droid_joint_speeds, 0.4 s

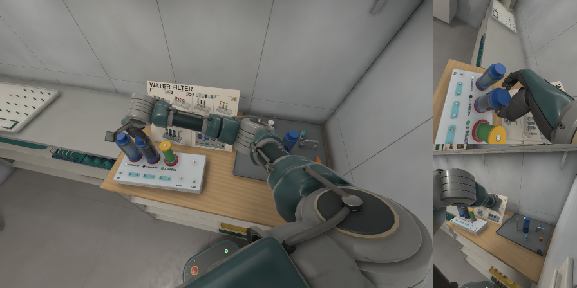R joints 53 19 -60 92 35 -73 31, 594 52 212, 0 -2 -100, 89 46 -1, 50, tips 15 15 124, 24 80 125, 6 80 126, -10 41 63, -21 40 57. Torso joints 828. Base. Head -27 56. Camera 118 -35 737, 50 -25 -83, -45 -89 0

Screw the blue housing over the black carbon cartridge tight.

[0.23, -0.01, -0.01, -0.62, 1.52, 0.15, -2.44, 0.48, 0.000, 0.000, 0.000, 0.000, 0.000, 0.000, 0.000, 0.000, 0.000, 0.000, 0.000, 0.000, -0.001, 0.000, 0.003, 0.001, 0.000, 0.000, 0.000, 0.00, 0.00]
